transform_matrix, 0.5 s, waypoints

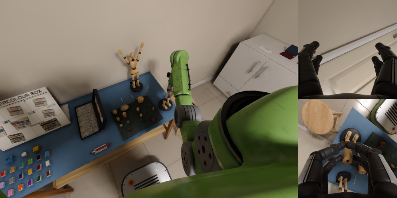R 512 -380 937, -3 -2 -100, -64 77 1, 0, tips 18 -10 143, 18 4 142, -18 18 146, -18 -18 146. L 338 523 1740, 28 85 -45, -38 -34 -86, 125, tips 18 70 147, 18 -70 146, -18 -70 147, -18 70 147. Base. Head -23 56. Camera 99 -27 1586, 52 -22 -83, -39 -92 0
right matrix: -0.770 -0.637 -0.034 0.512 -0.637 0.771 -0.020 -0.380 0.039 0.006 -0.999 0.937; gripper: 0.000; thumb: 0.018 -0.010 0.143; index: 0.018 0.004 0.142; middle: -0.018 0.018 0.146; ring: -0.018 -0.018 0.146
left matrix: 0.883 -0.380 0.276 0.338 -0.411 -0.338 0.847 0.523 -0.228 -0.861 -0.455 1.740; gripper: 0.125; thumb: 0.018 0.070 0.147; index: 0.018 -0.070 0.146; middle: -0.018 -0.070 0.147; ring: -0.018 0.070 0.147
base: 0.000 0.000 0.000
head: -0.397 0.974

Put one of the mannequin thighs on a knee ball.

right matrix: -0.770 -0.638 -0.030 0.512 -0.637 0.770 -0.022 -0.380 0.037 0.002 -0.999 0.902; thumb: 0.018 -0.009 0.143; index: 0.018 0.002 0.141; middle: -0.018 0.003 0.140; ring: -0.018 -0.002 0.141
left matrix: 0.883 -0.380 0.276 0.338 -0.411 -0.339 0.847 0.523 -0.228 -0.861 -0.455 1.740; gripper: 0.124
